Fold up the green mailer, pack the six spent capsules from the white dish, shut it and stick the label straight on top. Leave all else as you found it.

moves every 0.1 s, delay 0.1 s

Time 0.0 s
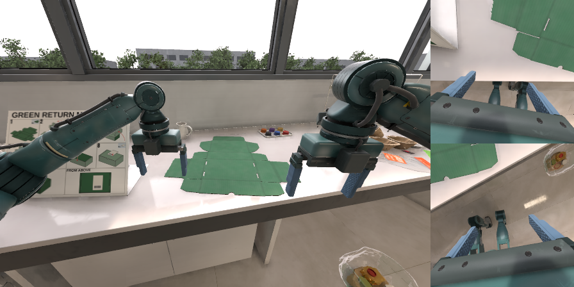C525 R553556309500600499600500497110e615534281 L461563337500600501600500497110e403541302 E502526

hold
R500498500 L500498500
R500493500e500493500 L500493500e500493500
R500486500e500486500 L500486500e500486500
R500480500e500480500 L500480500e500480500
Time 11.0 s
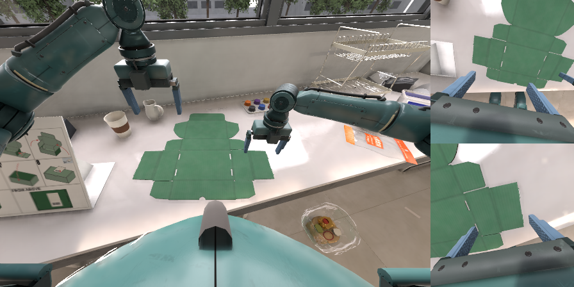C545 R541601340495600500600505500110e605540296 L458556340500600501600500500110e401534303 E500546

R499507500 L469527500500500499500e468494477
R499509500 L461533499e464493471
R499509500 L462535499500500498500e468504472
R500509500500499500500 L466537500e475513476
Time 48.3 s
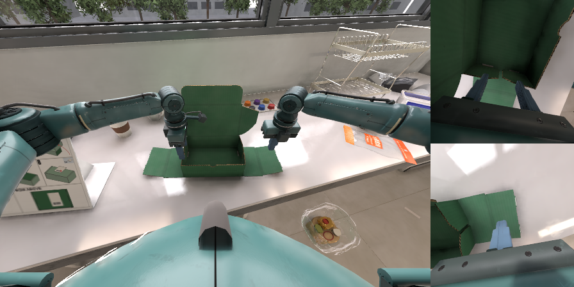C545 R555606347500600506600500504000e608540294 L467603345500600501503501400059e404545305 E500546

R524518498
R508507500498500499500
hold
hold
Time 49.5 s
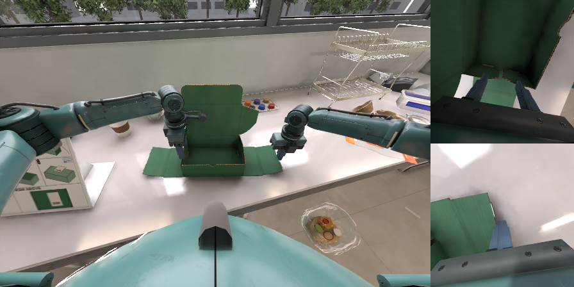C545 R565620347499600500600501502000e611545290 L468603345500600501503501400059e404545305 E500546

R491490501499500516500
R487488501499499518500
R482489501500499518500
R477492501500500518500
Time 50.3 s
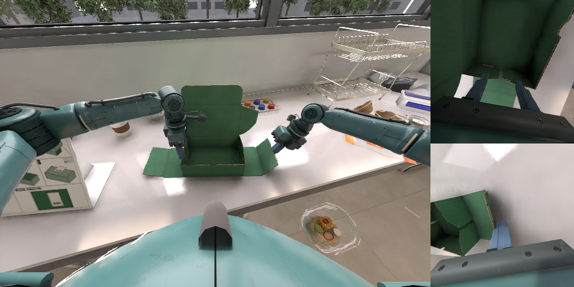C545 R553614347459591500591541502000e616549285 L467603345500600501503501400059e404546305 E500546

R483508500499500500540 L499515500
R485503500499499501540
R483494500499499502540
R483481501500500503540
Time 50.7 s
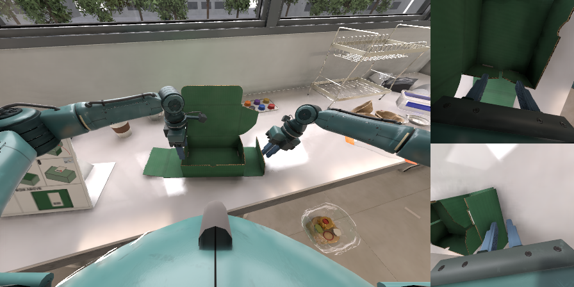C545 R548614347458591499591542502024e614549287 L468603345500600501502501400059e404545305 E500546

R479481501500500505540
R477486501500500508540
R477491501500500510500
R478495501499500511500
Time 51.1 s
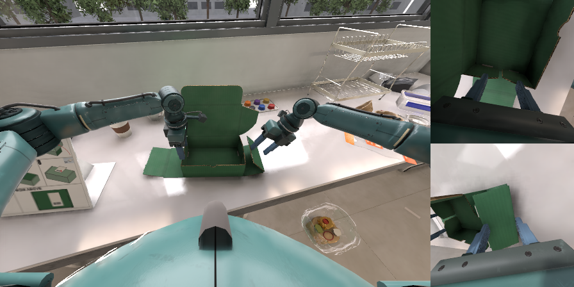C545 R540607346450587499587550502061e613548288 L468603345500600500502500400060e404545305 E500546

R480498501499500507500
R481500501500500503500
R480500501500500501496e493498508
R480502501500500500484
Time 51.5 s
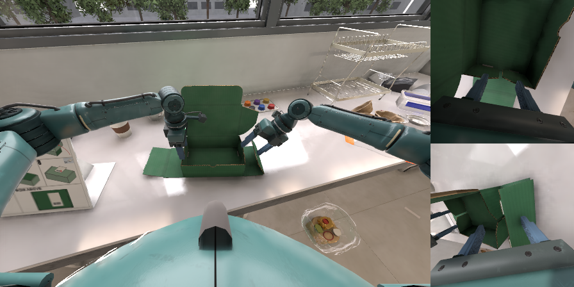C545 R531605346443582499582557502078e611551289 L468603345500600501502501400059e404545305 E500546

R480503501500500495500
R483503501500500489481
R485502501500500486500
R489501502500500487500
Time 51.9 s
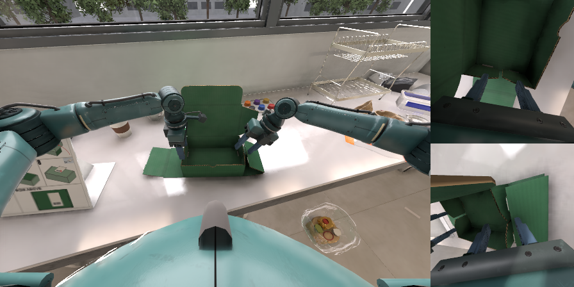C545 R524605346452588499588548502050e606548295 L468603345500600501502500400059e404545305 E500546

R493501502500500492500
hold
hold
hold
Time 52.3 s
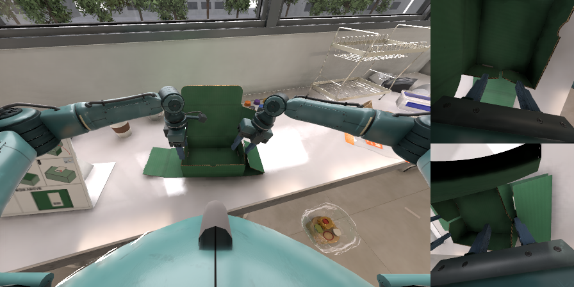C545 R522605346461592499592539503050e601546299 L468603345500600501502501400059e404545305 E500546

R504481501
R511463501
R526462502e517482488
R539476502499500501460e523488481
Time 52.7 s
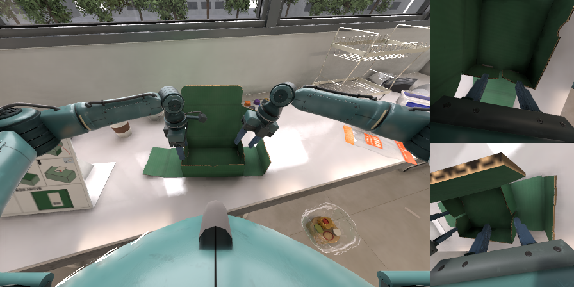C545 R525595346461592500592539503050e603543298 L468603345501600501502501400059e404545305 E500546

R547488503499500501460e525494477
R550495503499500501460e523497477
R551500503499500501460
R551504503
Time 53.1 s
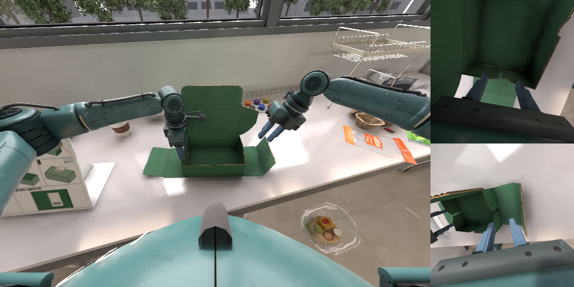C545 R545590346459591499591541502027e613539289 L468603345500600501502501400059e404545305 E500546

R549510503
R543519503500500501500
R527533503
R510543502
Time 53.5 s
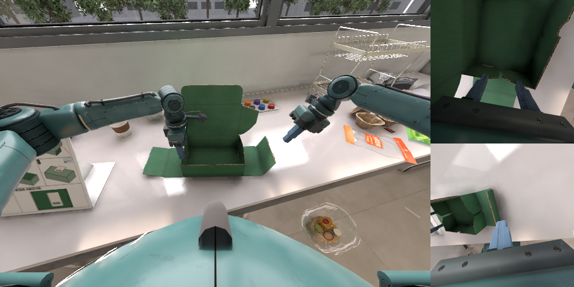C545 R565595347458591500591542502000e620541280 L468603345500600501502501400059e404545305 E500546

R500531502
hold
hold
hold
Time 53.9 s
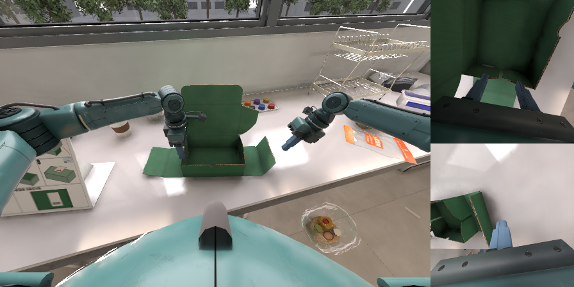C545 R566605347458591499591542502000e620545280 L468603345500600501502501400059e404545305 E500546

hold
R485519501499500494500e492500511
R472536501500500488500
R469542501500500485500
R474539501500501485500
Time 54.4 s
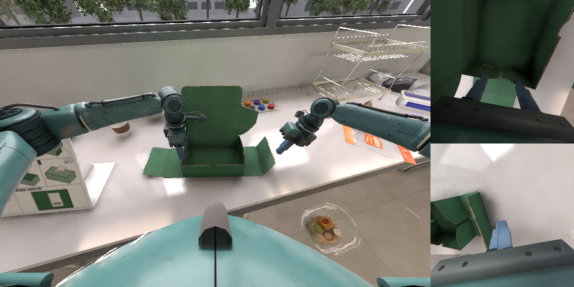C545 R560612347466594499594534503000e617546284 L468603345500600501502501400059e404545305 E500546

R478526501500501488500
R480513501500500493500
R482505501
R484504500
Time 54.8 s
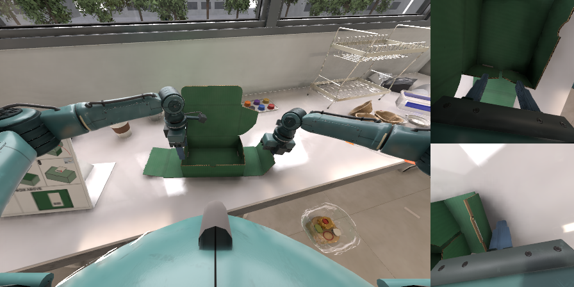C545 R551623347483598500598517502000e609549293 L468603345500600501502501400059e404546305 E500546

R487499500500500505500
R489492500499500509500
R490486501499500513500
R486484500499499517500e510500490
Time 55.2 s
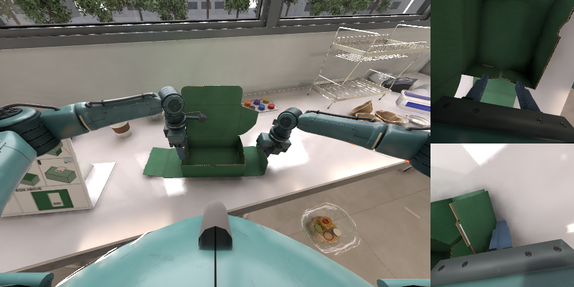C545 R547621347478598500598522502000e608549293 L468603345500600501502501400059e404545305 E500546

R481486500500499518500e508501492
R475487500500499518540
R471487500500499519540
R470486500499499519540
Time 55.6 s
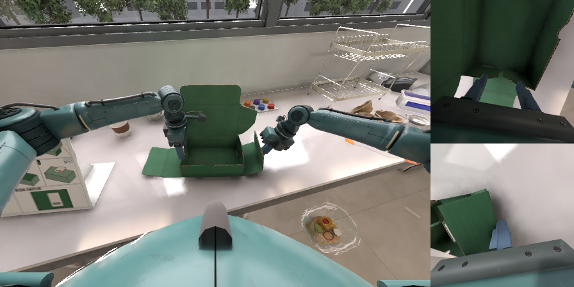C545 R543614347457591500590543502000e611549289 L467603345500600501502501400062e403545305 E500546

R477485500499500517540
R483484501500500515540
R487486501500500510537
R488488501
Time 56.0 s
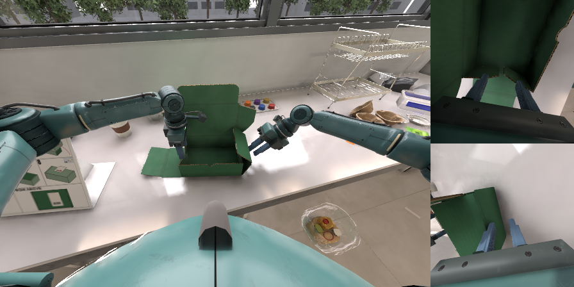C545 R533608346437578499578563502034e612553287 L467603345500600501502501400059e404545305 E500546

R486491501500500499500
R484496502500500493500
R483501501499500488500
R484503501500500484488
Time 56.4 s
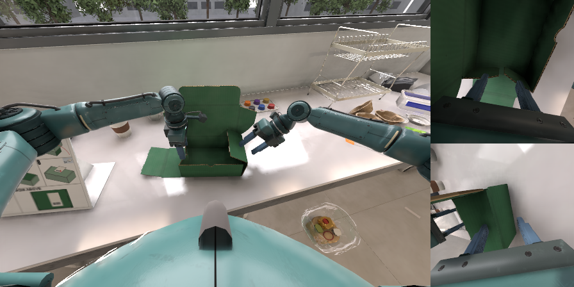C545 R527604346437578499578563502062e610551290 L468603345501600501502501400059e404545305 E500546

R487505501500500482500
R490505501500500483500e480483519
R494504501500500489500e485489513
hold
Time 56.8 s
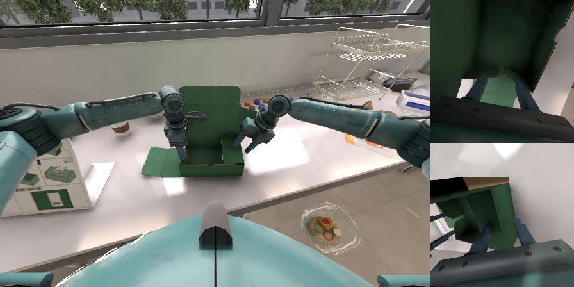C545 R522605346458591499591542502050e602546298 L468603345501600501502501400059e404545305 E500546

hold
hold
hold
hold
R496502501 L492514499
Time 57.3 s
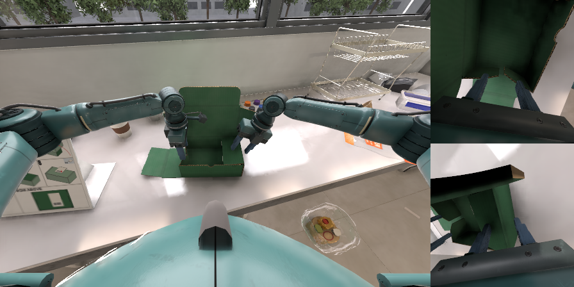C545 R521606346461592499592539502050e601545299 L468604345501600501502501400059e404546305 E500546

R493502501500500499487 L489514499
R493504501500500495500 L489514499
R495507502500500490486
R498510502500500487500
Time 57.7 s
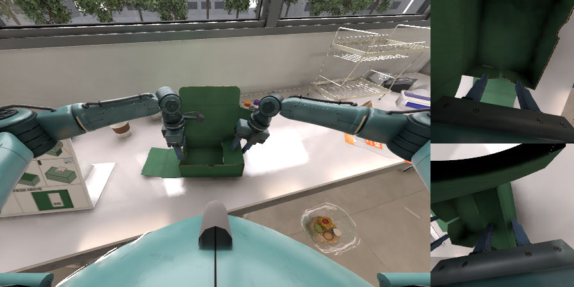C545 R519606346465594499594535502035e599545301 L466604345501600501502501400059e402546304 E500546

R499512502501500487497
R499515502506501486500
R499518503511501486500
R500517504514501487500
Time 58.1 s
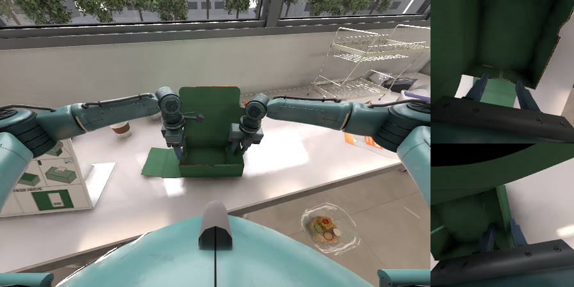C545 R519611346485599506599515503032e592542305 L466604345501600501502501400059e402546304 E500546

R501515504515502489500e491494505
R503511504516502489497
R505508505516501489500
R508509505515501489500
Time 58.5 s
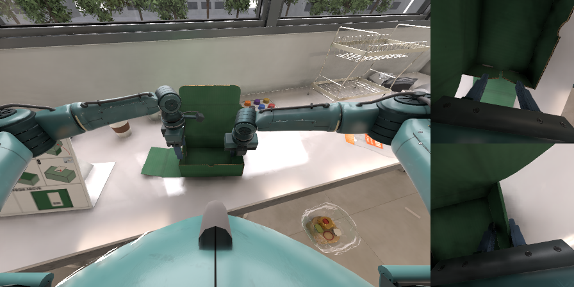C545 R520614347502596528600497502030e588539308 L466603345501600501503501400059e402545304 E500546

R510510505515502488500
R511510505515503487500
R512510505514502488505
R512513504509502491500
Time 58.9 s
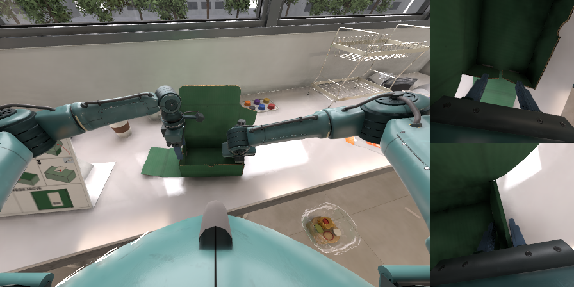C545 R523617348517586549598482498029e583540310 L466603345501600501503501400059e402545304 E500546

R510516502503502495500
R508520501
R507521501500501498500
R507512501
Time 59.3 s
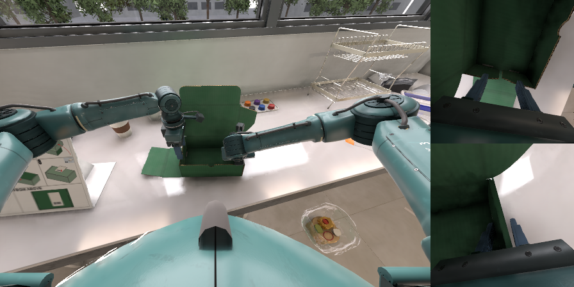C545 R524618349522582552597477495034e580542311 L466603346501600501503501400059e402545305 E500546

R507504501e504498499
R508498502e504494499
R508494502
R506496502
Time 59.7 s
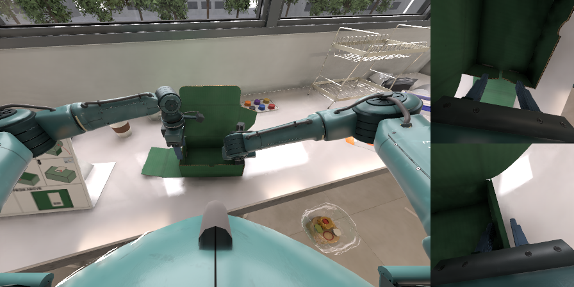C545 R525617348524583551597475495035e580541311 L466603345501600501503501400059e402545304 E500546

hold
R504499503
hold
R504500503
R503503503
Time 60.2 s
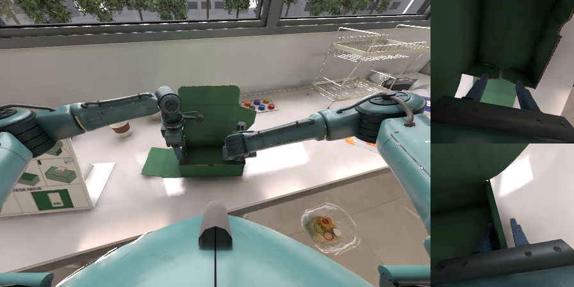C545 R525617348523582552597476495035e581540310 L465603345500600501503501400059e402545304 E500546

R502506503
R502510503
R503514502
R503518502
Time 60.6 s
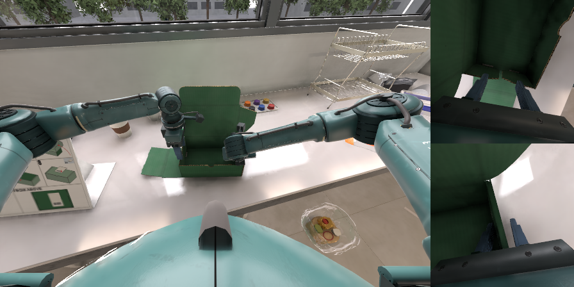C545 R525618349523582553597476495034e581541311 L466604345501600501503501400059e402546305 E500546

R503521502
R503520502
R502516503501500500488 L498513499499500501507
R499511503502498505500 L498508499
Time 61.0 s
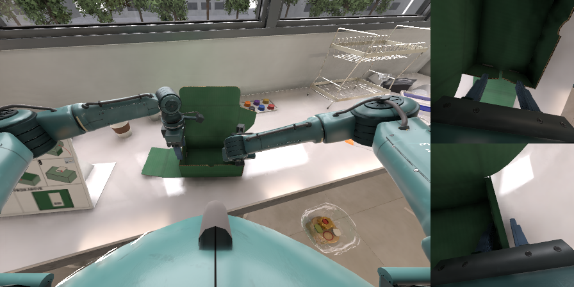C545 R525619349522583551597476496033e581542311 L466604346501600501503501400060e402546305 E500546

R496505504502497511470 L498500499
R496504504502496515500e521502491 L499493500
R496504504503496515500 L499485500500499500460
R499504502503498507500 L494483501500493500460
